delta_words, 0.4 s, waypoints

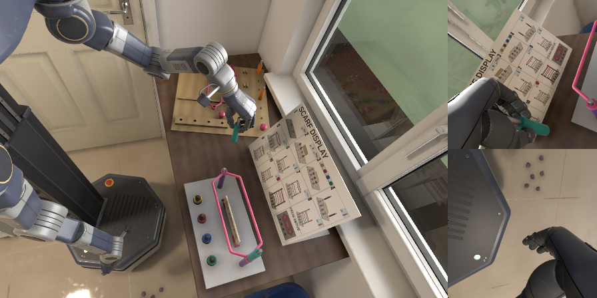R -381 1192 163, -80 58 18, 47 78 -42, 96, tips 15 -12 123, 21 106 124, 4 106 125, -13 107 122, -28 104 102. L 120 644 475, 1 100 1, -92 1 38, 12, tips 15 -31 124, 21 -58 125, 4 -59 126, -12 -53 122, -27 -55 109. Base. Camera 1656, 10 85 52, 99 -12 0

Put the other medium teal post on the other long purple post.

R right 0 tipaway 0t500500500 L left 6 up 5 near 18 cw 2 close 12t501490497i500504499m500505498l500500500 B500500500
